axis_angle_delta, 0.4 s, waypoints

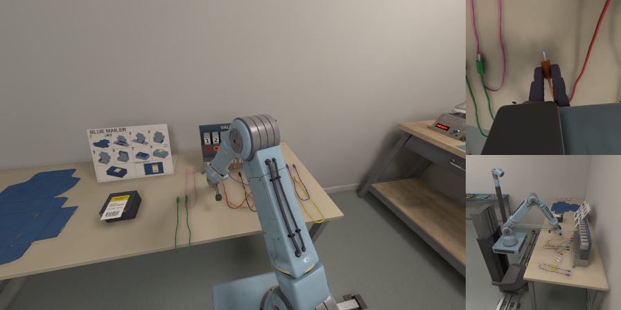R 585 186 50, 40 17 -90, 40 -92 0, 11. Base. Camera 24 170 671, 78 -14 -61, -17 -99 0

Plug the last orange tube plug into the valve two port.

position: 10.9 -3.7 9.3; rotation: 0.02 -0.04 -1.00 19.9; gripper: 0.0
base: 0.0 0.0 0.0
